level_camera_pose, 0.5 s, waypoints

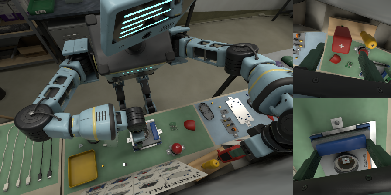R -30 681 199, 0 100 0, -29 0 96, 91. L 333 470 94, -1 100 0, -94 -1 -35, 70. Base. Camera 727, 2 85 52, 100 -3 0
R493670300500600500471500596091 L583618273499600500406499465070 B500500500

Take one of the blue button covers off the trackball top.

R493671300492600497471500596079
